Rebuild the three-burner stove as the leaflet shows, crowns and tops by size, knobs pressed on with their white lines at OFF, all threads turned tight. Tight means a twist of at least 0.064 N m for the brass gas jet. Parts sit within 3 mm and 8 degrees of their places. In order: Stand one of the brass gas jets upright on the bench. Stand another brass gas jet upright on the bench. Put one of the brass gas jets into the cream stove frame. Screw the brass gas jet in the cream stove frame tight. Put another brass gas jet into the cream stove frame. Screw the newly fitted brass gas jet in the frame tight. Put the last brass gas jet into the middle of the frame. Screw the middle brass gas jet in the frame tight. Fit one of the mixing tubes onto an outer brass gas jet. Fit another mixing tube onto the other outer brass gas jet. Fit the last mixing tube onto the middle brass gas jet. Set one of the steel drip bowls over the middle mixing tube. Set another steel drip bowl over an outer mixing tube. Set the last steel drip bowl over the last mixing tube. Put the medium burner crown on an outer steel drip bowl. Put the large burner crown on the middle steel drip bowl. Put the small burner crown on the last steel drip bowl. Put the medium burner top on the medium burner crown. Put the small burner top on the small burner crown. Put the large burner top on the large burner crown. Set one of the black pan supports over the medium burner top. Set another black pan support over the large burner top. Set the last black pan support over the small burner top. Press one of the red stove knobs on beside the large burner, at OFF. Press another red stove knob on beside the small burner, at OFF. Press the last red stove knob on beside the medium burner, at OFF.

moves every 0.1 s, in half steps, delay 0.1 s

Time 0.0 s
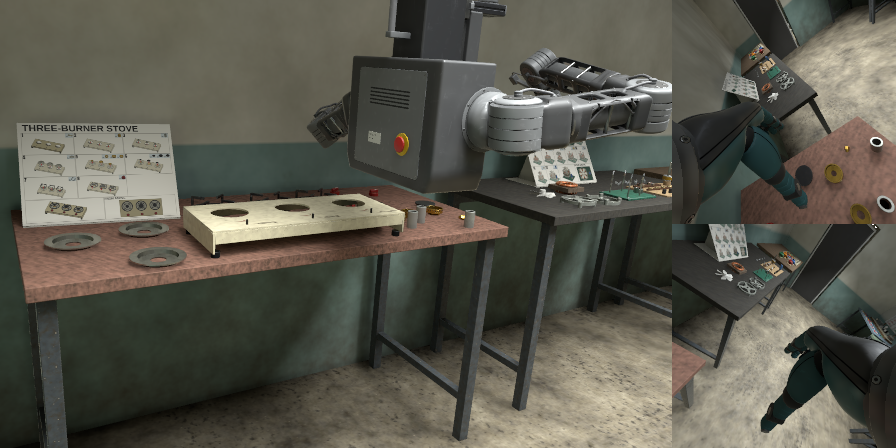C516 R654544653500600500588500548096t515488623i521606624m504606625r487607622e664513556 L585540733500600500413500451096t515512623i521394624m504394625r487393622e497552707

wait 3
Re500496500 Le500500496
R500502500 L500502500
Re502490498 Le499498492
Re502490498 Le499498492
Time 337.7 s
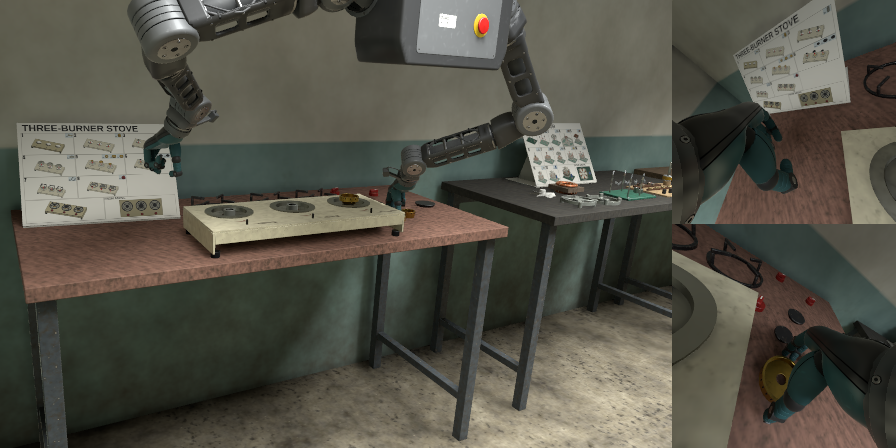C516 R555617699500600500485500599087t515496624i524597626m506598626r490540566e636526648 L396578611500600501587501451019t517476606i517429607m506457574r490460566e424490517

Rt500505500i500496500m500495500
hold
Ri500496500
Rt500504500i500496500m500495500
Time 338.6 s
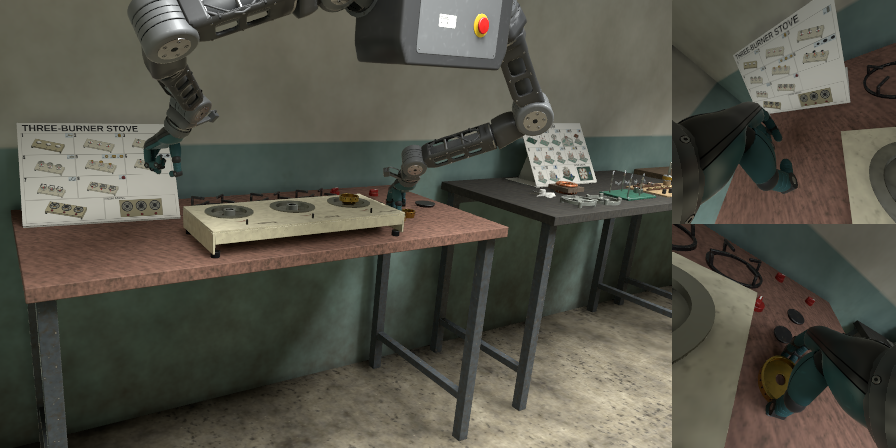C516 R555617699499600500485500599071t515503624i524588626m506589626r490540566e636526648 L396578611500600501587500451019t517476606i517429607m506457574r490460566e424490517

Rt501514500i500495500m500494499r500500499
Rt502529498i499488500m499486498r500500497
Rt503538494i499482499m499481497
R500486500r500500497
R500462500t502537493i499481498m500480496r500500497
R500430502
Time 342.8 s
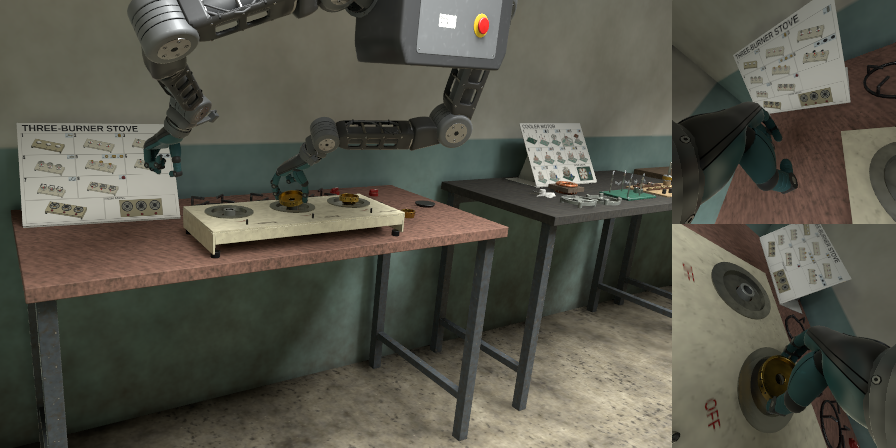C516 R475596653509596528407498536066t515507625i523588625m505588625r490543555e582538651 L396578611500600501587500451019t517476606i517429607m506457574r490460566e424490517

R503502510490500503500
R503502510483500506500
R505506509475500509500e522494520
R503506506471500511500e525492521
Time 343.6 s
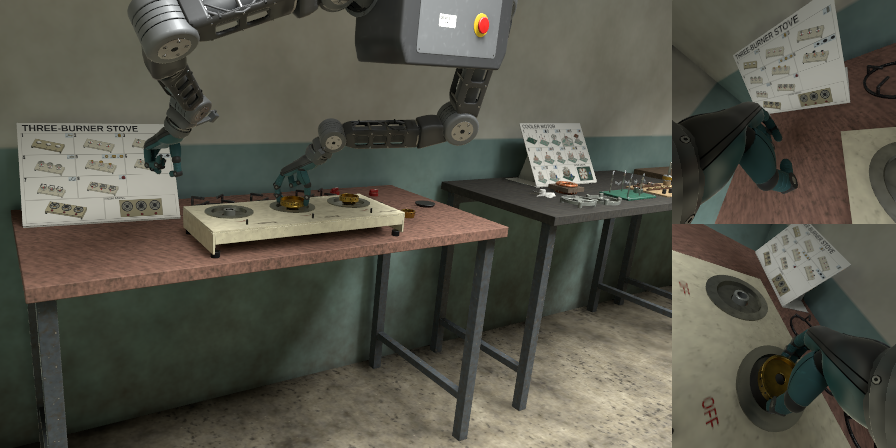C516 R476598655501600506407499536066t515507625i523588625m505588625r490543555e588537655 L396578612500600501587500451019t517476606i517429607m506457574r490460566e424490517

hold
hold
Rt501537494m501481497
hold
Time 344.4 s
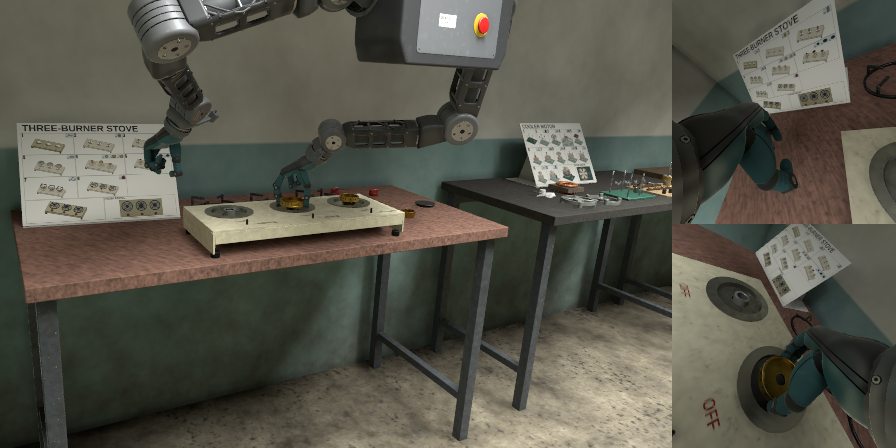C516 R476598655501600505407499536068t514505625i523588625m505588625r490543555e588537656 L396578611500600501587500451019t517476606i517429607m506457574r490460566e424490517

Rt501497500i500505500m500504500
Rt501492500i500508500m500508500r500499503
Ri500505500m500507500r500498506
Rt501496500i500501500m501502500r500498508
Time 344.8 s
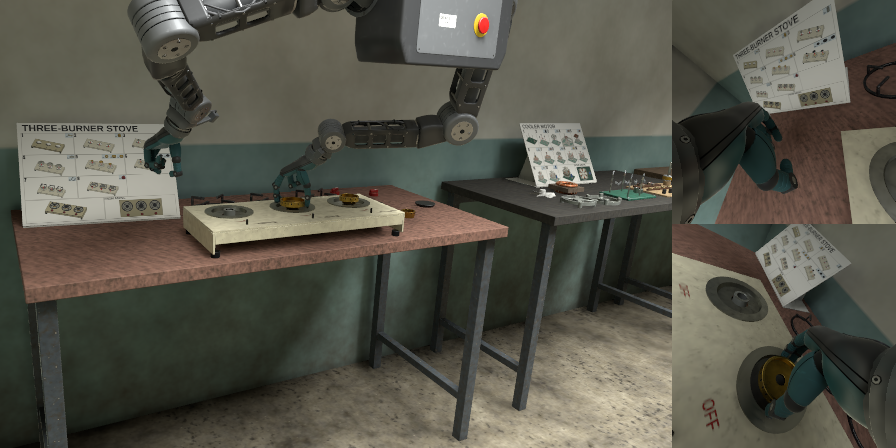C516 R476598655501600505407499536080t515500625i523595626m505594626r490542557e588537656 L396578611500600501587500451019t517476606i517429607m506457574r490460566e424490517

Rt500501500r500498506
Rr500499505
hold
R500486500t500498500i500503500m500503500
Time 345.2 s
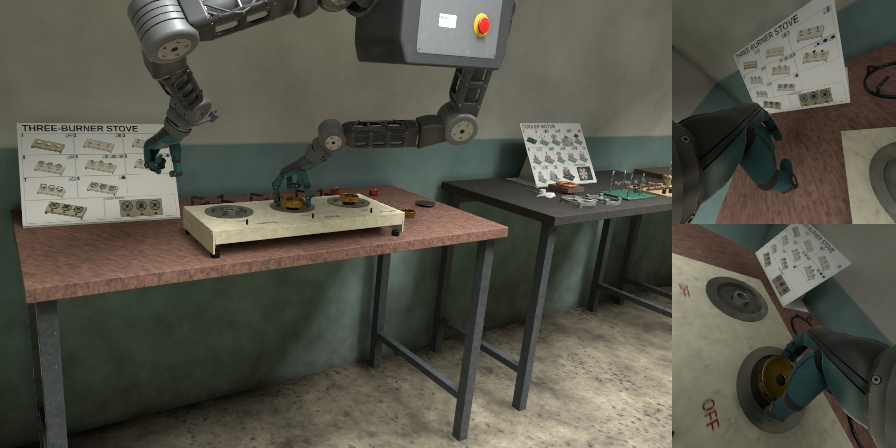C516 R476598655501600505407499536081t515499625i523594626m506594626r490540565e588537656 L396578611500600501587500451019t517476606i517429607m506457574r490460566e424490517

R500462500
R504448504500508500500t500511500i500490500m500490500
R513452509500524500500t500509501i500495501m500495500
R537470520500534500500t500503500i500498500m500497500
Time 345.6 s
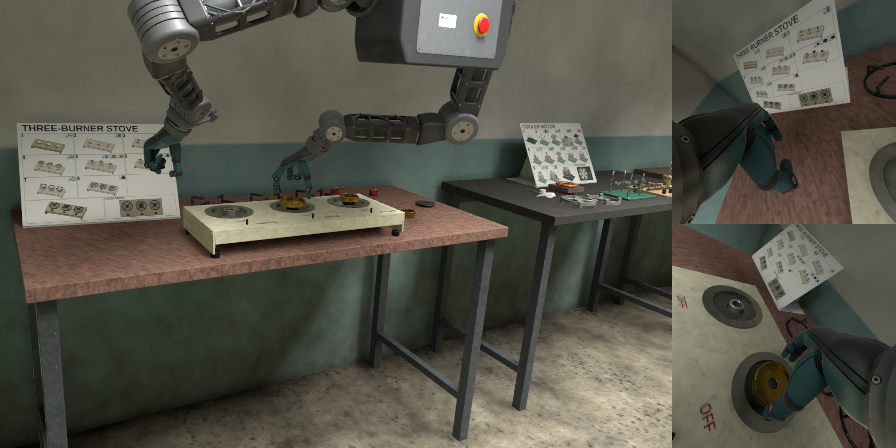C516 R476591655501600505408499540074t515502625i523591626m506591626r490540566e588536656 L396578612500600501587501451019t517476606i517429607m506457574r490460566e424490517

R567486536500536500500t500502500i500498500m500495500
R593500555500534500500t500500499i500493499m500495500e579496503
R602502561498534500500i500498499e585490506
R602504561498534500500t500502500i500497500m500498500e585486504
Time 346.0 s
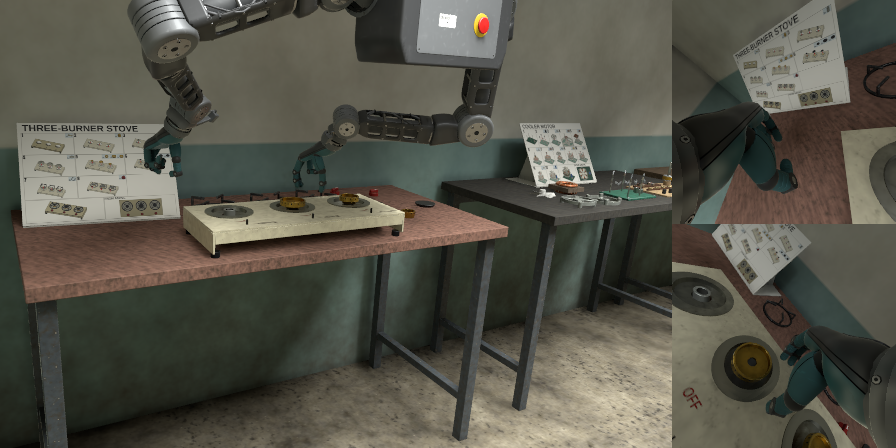C516 R490589663501600504421499561065t515506625i523586626m506586626r490540566e598537654 L396578611500600501587500451019t517476606i517429607m506457574r490460566e424490517

R602502559500534500500t500505500i500498500m500497499e580482499
R602504559500534500500t501518499i500490500m500491498r500500498e578478499
R602502559500536500500t500505500i500498500m500497500r500501500e576476499
R602504561498536500500t500498500i500501500m500502501r500500501
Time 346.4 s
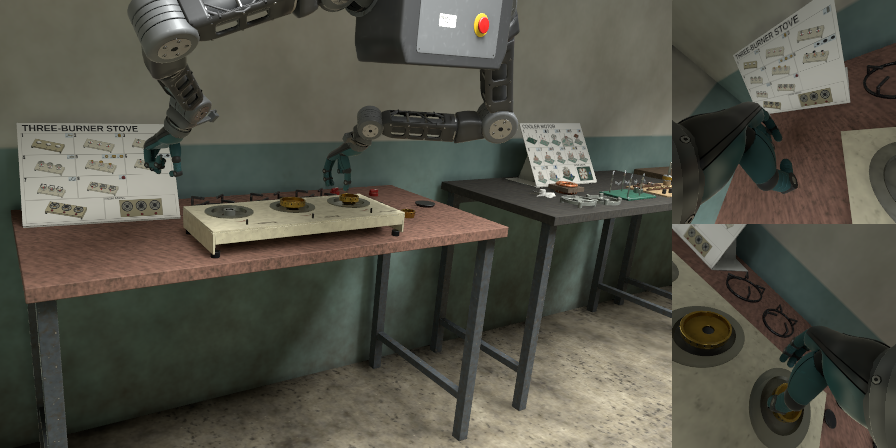C516 R510589675501600503437499578050t516515624i523581625m506580624r490540565e615534655 L396578611500600501587500451019t517476606i517429607m506457574r490460566e424490517

R602502559498534500500m500505501
R602502559500534500500
R602502559500534500500
R602504561500534500500e559458503
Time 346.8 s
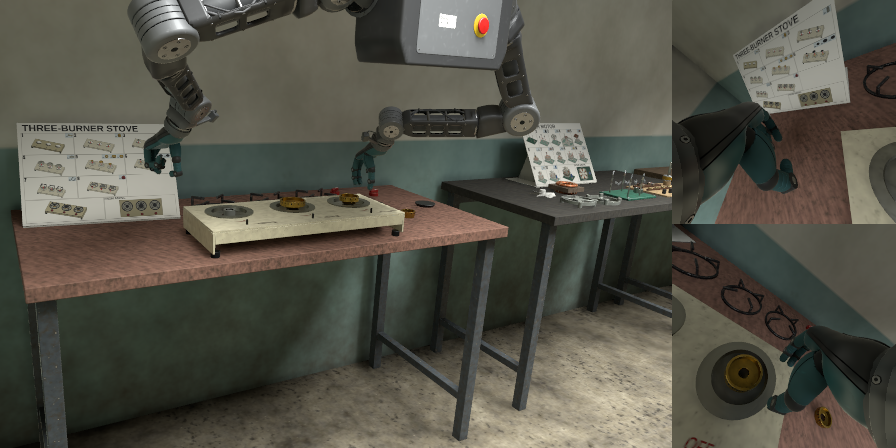C516 R531589687501600501458499591059t515510625i523584625m506584625r490540566e629528655 L396578611500600501587500451019t517476606i517429607m506457574r490460566e424490516

R602504561500534500500e555456506
R602504561500536500500e553456506
R603502556500536500500
R604504558500536500500
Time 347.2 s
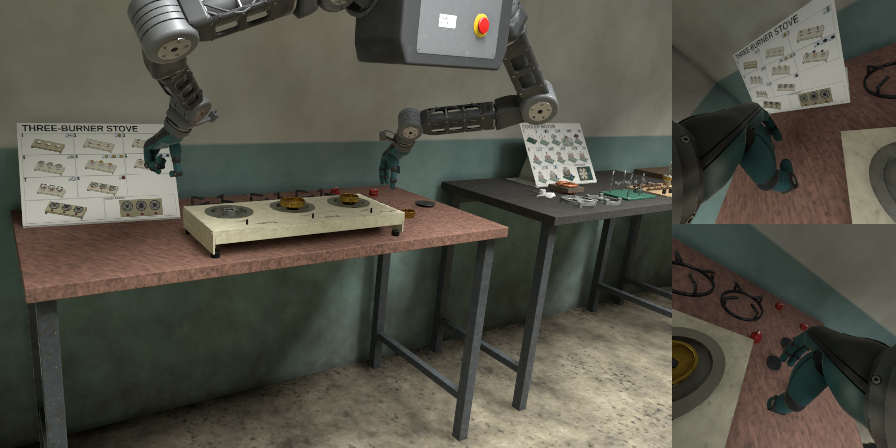C516 R551590699500600501481499598060t515510625i523584625m506584625r490540566e641519655 L396578611500600501587500451019t517476606i517429607m506457574r490460566e424490517

R602508559500536500500
R591524554498536500500
R576550543500536500500e503502490
R550568528500532500500
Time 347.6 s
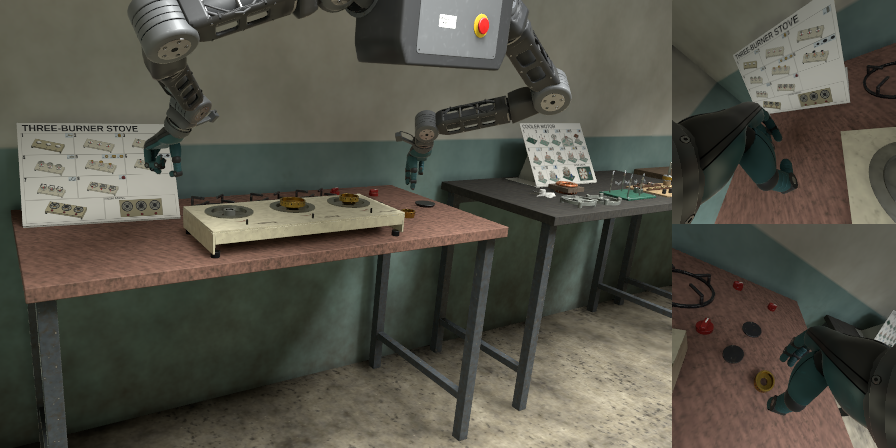C516 R570593710500600500505500600060t515510625i523584625m506584625r490540566e649512655 L396578612500600501587500451019t517476606i517429607m506457574r490460566e424490516

R526570513500524500500
R508552503500514500500
R502526502
R500508500
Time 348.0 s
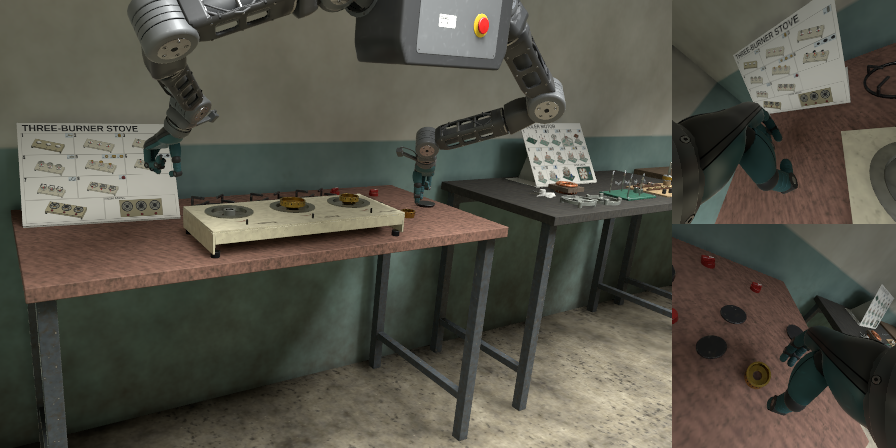C516 R575605713499600500520501598060t515510625i523584625m506584625r490540566e645517651 L396578611500600501587501451019t517476606i517429607m506457574r490460566e424490517

hold
hold
R485512508
R472526515
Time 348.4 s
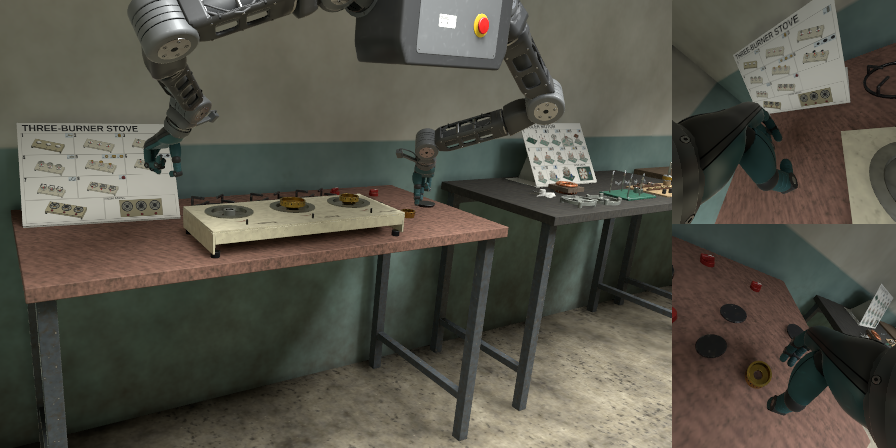C516 R575605713500600500520500598060t515510625i523584625m506584625r490540566e645518651 L396578611500600501587500451019t517476606i517429607m506457574r490460566e424490517

R464536518
R471540513502498500500
R485538508
R492536503
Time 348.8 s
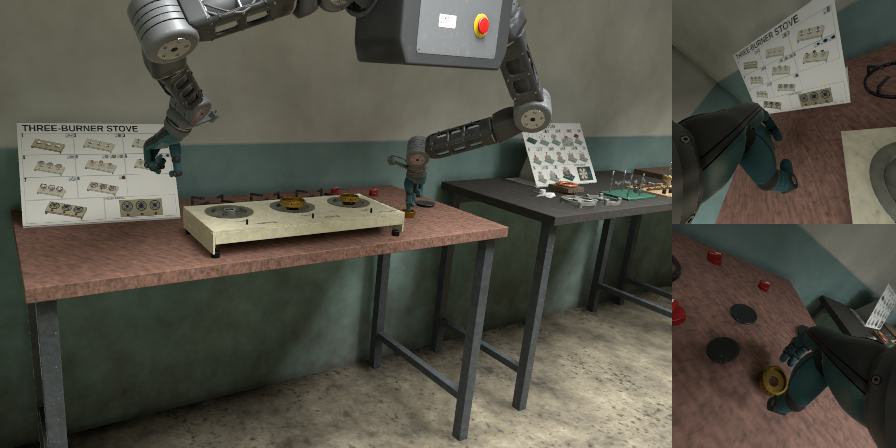C516 R569613716500600500519500598060t515510625i523584625m506584625r490540566e637524651 L396578612500600501587501451019t517476606i517429607m506457574r490460566e424490517

R498522500
R500508500
hold
Rt500506500i500495500m500495500
R500500500
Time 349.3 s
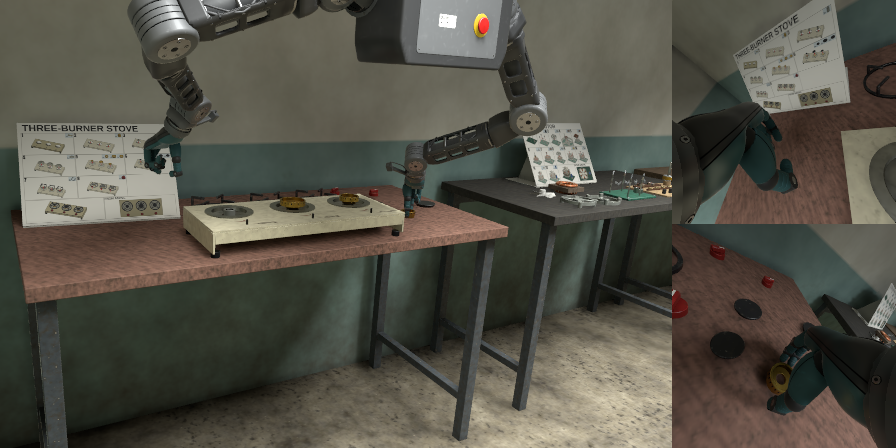C516 R569616717500600501519499598060t515510625i523584625m506584625r490540566e634526650 L396578611500600501587500451019t517476606i517429607m506457574r490460566e424490517

Rm500495500
Rt500504500i500495500m500495500
Rt500504500i500495500m500495500
Ri500495500m500495500
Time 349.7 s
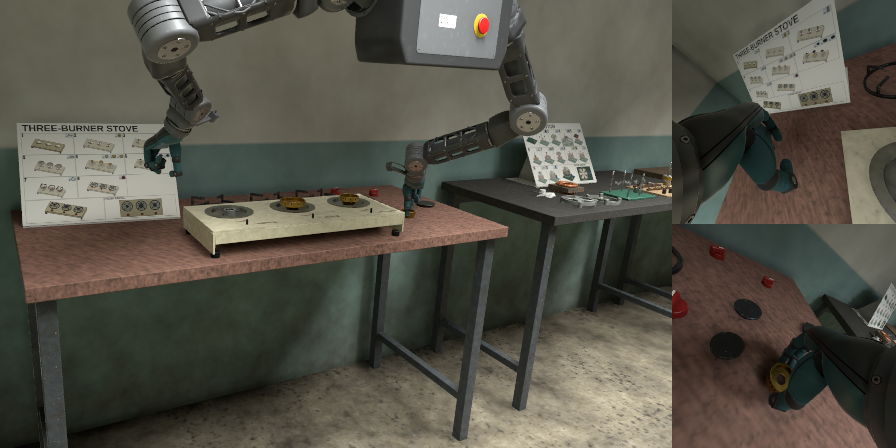C516 R569616717500600501519499598048t515515625i523579626m506578625r490540566e634526650 L396578611500600501587500451019t517476606i517429607m506457574r490460566e424490517

Rt500504500i500495500m500501500
Rt500506499i500497499m500497499
Rt501520496i499491498m500491497r500500497
Rt502532491i499485496m499484495
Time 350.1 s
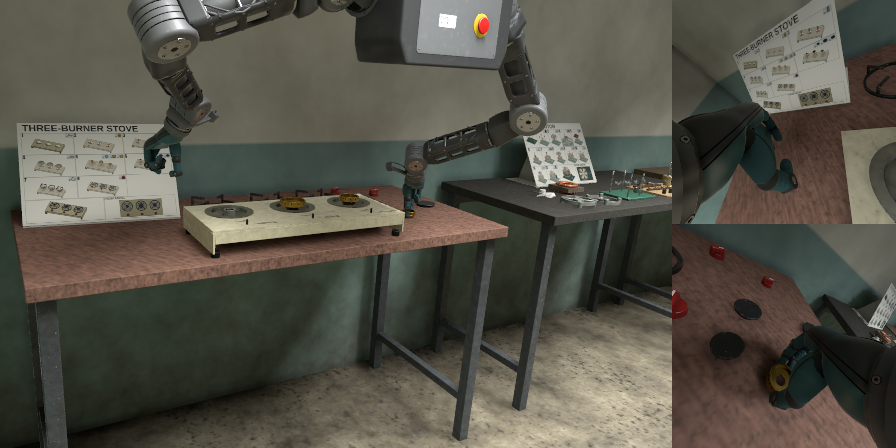C516 R569616717500600501519499598043t515518625i524575625m506576625r490540566e634526650 L396578611500600501587500451019t517476606i517429607m506457574r490460566e424490516

R500496500t503535489i498482496m499483495r500500497
R500476500t503535489i498481496m499481495r500500497
R500450500r500500497e523478511
R500426502m500482494e532468516
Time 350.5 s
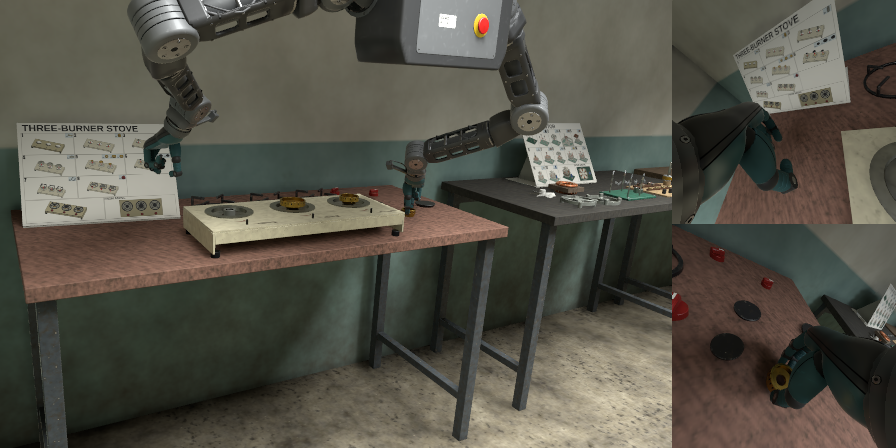C516 R568614716500600501519499598040t515519624i523573625m506575625r490540562e635526650 L396578611500600501587500451019t517476606i517429607m506457574r490460566e424490517

R500414502t504536488r500500497e534466516
R500410500e534466516
R502410498e532464516
R502408502r500501498e528462519
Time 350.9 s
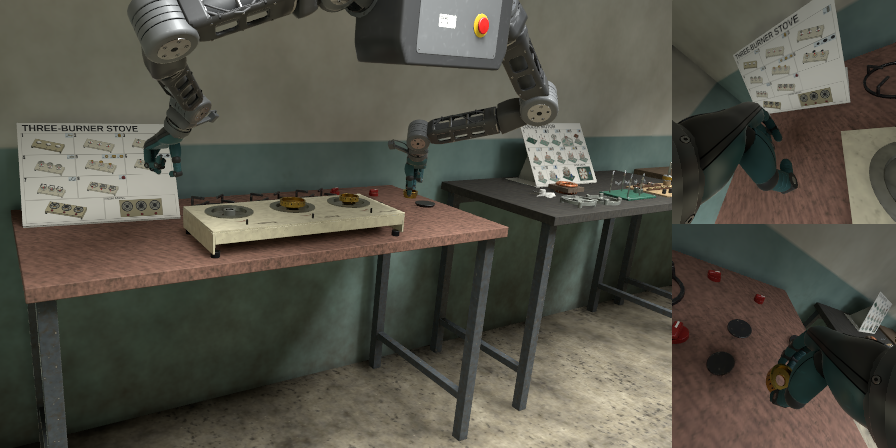C516 R569597716500600501519499598040t515519624i524573625m506574625r490540559e642520653 L396578611500600501587500451019t517476606i517429607m506457574r490460566e424490517

R500412502e524464517
R500424500e518470516
R500440500r500501499e514476514
R500464500
